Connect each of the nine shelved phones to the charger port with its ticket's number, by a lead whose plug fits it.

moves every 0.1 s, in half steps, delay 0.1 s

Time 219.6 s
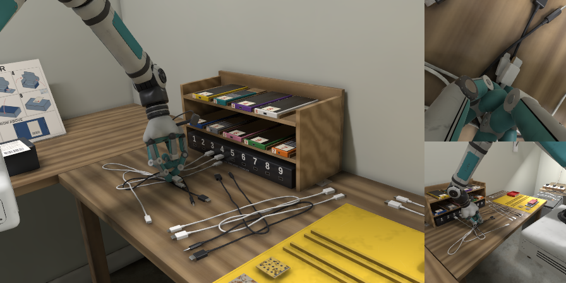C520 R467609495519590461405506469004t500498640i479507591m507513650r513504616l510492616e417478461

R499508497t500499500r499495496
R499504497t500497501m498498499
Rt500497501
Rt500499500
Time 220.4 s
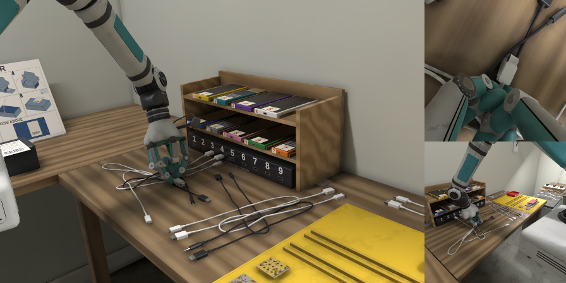C520 R467611495519590461405507469004t500497640i479507591m506512650r513504616l510492616e417478462

Rt500507496
Rt500507495
Rt500496500m501502500
Rm502502500
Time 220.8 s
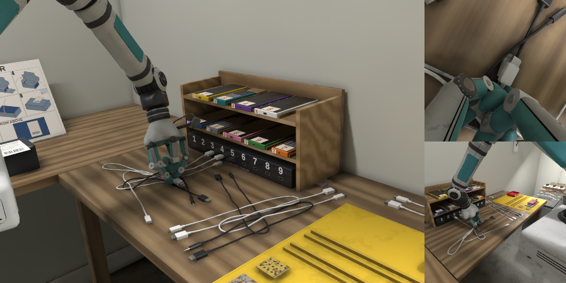C520 R467611495519590461405507469004t500498640i479507591m506512650r513504616l510492616e417478462

Rt500496501m503501500
Rt500496501m503501500
Rt500496501m503501500
Rt500496501
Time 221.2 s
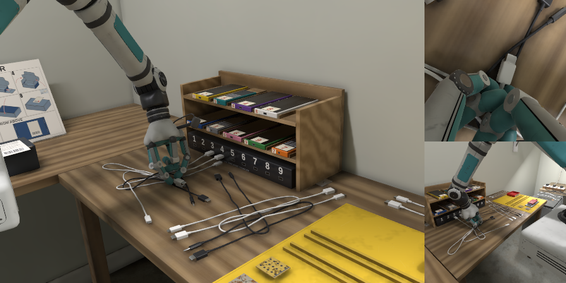C520 R467611495519590461405507469009t500492641i479507591m509513649r513504616l510492616e417478462

Rt500496501m502502500
Rt500496501
Rt500496501m501502500
Rt500496501m501502500
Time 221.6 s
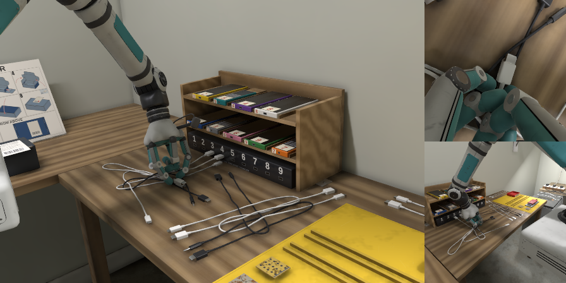C520 R467611495519590461405507469014t500487642i479507591m511515649r513504616l510492616e417478462

Rt500496501m501502500
Rt500496501m502502500
Rt500496501
Rt500496501m502502500
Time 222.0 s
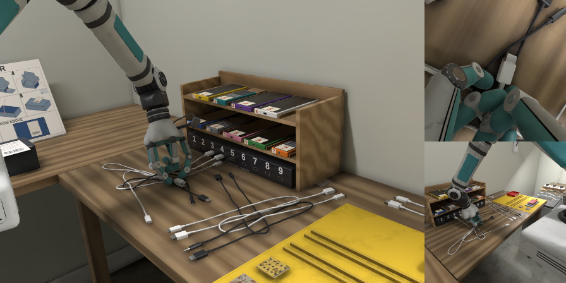C520 R467611495519590461405507469020t500482643i479507591m512517649r513504616l510492616e417478462

Rt500496501
Rt500496501m501502500
Rt500488501m506508499r497486487l506513484
R498486499t500483500m506508499r497485485l506513483
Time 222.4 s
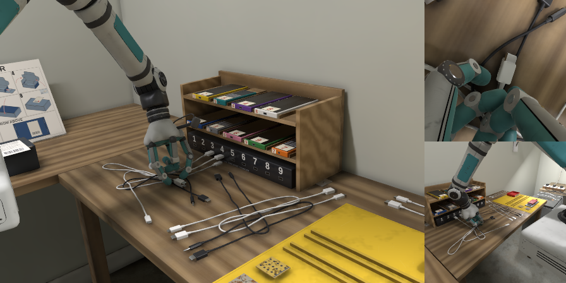C520 R467611495519590461405507469024t500477644i479507591m514519649r513504616l510492616e417478462

R496472503t500483500m506508499
R487474511495496493500t500491498m504505498
R478486515490490485500t500498497
R483494511492492489500t500502497r497485486
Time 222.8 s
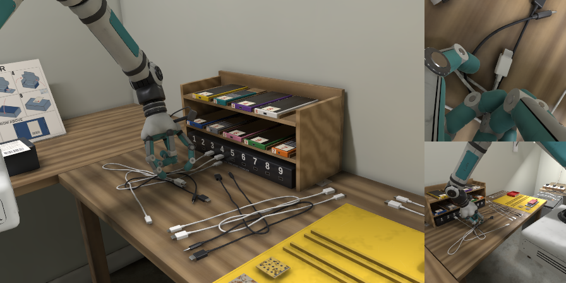C520 R465606497523588460406509466042t500460644i479507591m520527647r513503615l510492616e415477461

Rt500504497
Rt500504497
hold
Rt500485502m495493501
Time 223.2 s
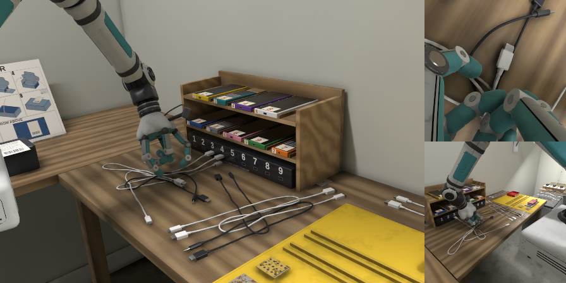C520 R464606498527587458407512464040t500464640i479507591m521528646r513503615l510492616e412477463

Rt500504499m493491501
Rt500524497m493491500
Rt500527497m494493499
Rt500518498
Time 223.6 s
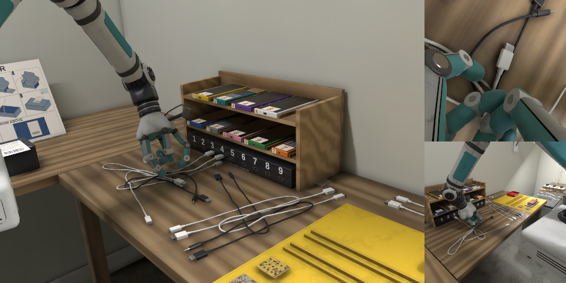C520 R464606498527587458407512464026t500475639i479507591m514520647r513503615l510492616e412477463

Rt500505501
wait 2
Rt500499501
Rt500499501
Rt500499502
hold
Rt500499502
Rt500491502m505506500
Rt500480502
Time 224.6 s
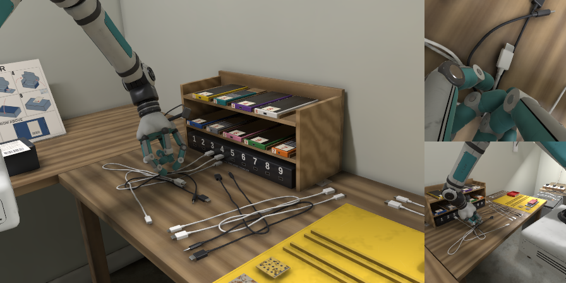C520 R464606498527587458407511464020t500482642i479507591m512518647r513503615l510492616e412477463

Rt500479502
Rt500481501m502503500
Rt500489501
Rt500493501
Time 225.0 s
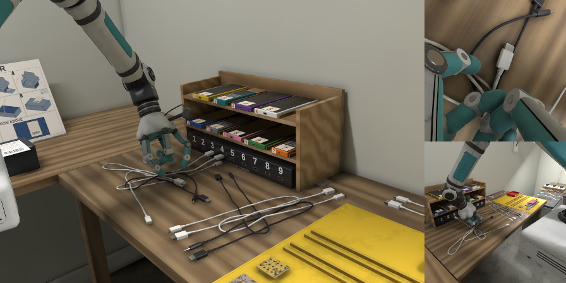C520 R464606498527587458407511464040t500458644i479507591m516523646r513503615l510492616e412477463

hold
Rt500497501
hold
Rt500498501
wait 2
Rt500490500m495493500
Rt500514500
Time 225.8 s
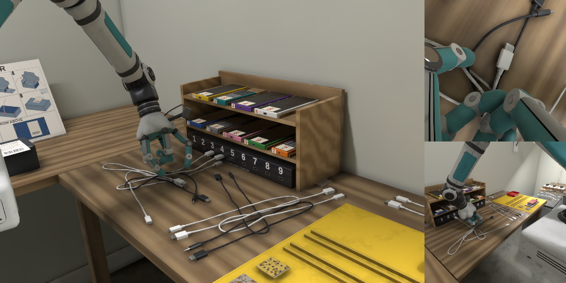C520 R464606498527587458407512464044t500452646i479507591m516523646r513503615l510492616e412477463

Rt500524500
hold
Rt500514499
hold
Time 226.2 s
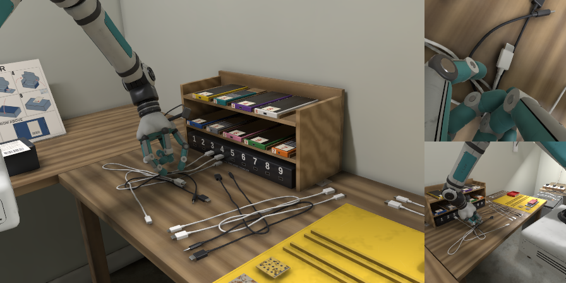C520 R464606498527587458407512464025t500473647i479507591m512516646r513503615l510492616e412477463

hold
Rt500501500
Rt500501500
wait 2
R500502491498496499500t500501499r499495496l502504496
R503506486497492501500
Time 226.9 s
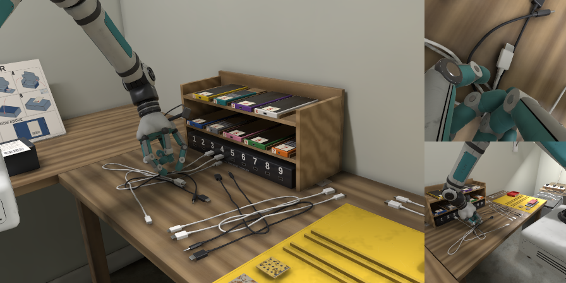C520 R464606498527587458408512463022t500477646i479507591m512516646r513503615l510492616e412477463

R505512482499490502500t500501499
R508514482499490502500t500501499r499496496l502504496
R506514485t500501499
R505512491500498500500
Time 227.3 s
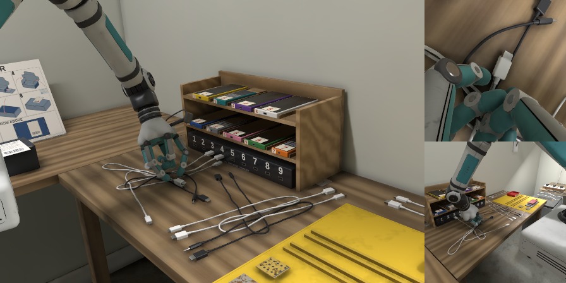C520 R465609494529586459410510457021t500478645i479507591m512516646r513504615l510492616e413477463

R503508495500498500500t500501498
R500504496t500502498
hold
R499500497
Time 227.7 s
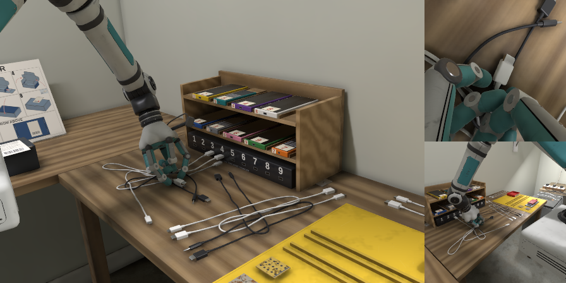C520 R466611494530586459411510456020t500480643i479507591m512516646r513504615l510492616e414478463

Rt500498500
Rt500497500
Rt500506498m499498500
Rt500505499
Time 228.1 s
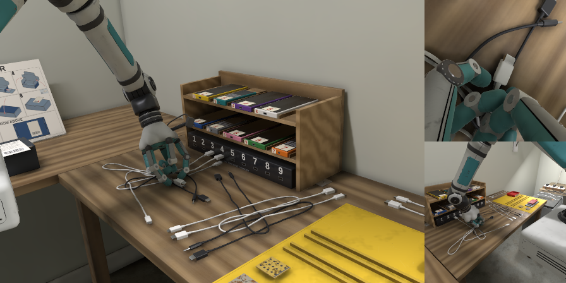C520 R466611494530586459411510456021t500479642i479507591m512516646r513504615l510492616e414478463

Rt500505500
Rt500505499m498498500
Rt500505499
Rt500506499m498498500
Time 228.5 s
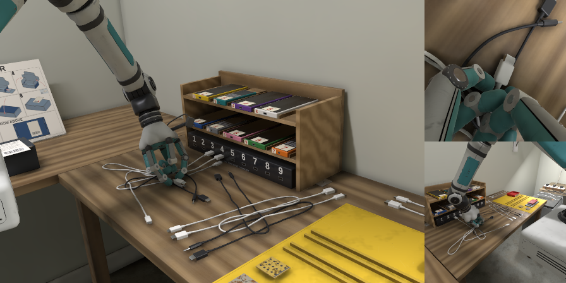C520 R466611494530586459411510456014t500486641i479507591m510514647r513504615l510492616e414478463

Rt500505499m499498500
Rt500506498m499498500
Rt500506498m499498500
Rt500506498m499498500
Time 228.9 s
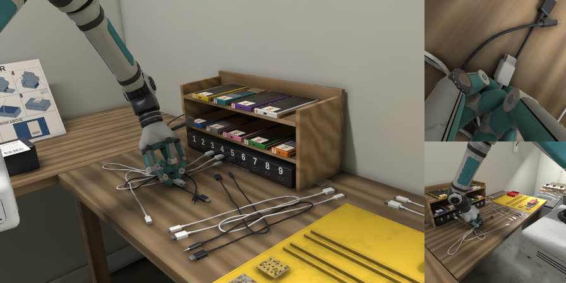C520 R466611494530586459411510456008t500493639i479507591m509512647r513504615l510492616e414478463

Rt500506498m499498500
Rt500506497m499498500
Rt500507496
R499496497t500507496
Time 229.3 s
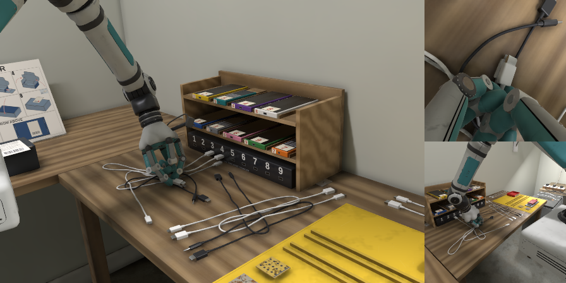C520 R466611494530586459411510456004t500498639i479507591m508512648r513504615l510492616e414478463

R499488497t500507495
R499480497t500507495l502504496
hold
R499494497
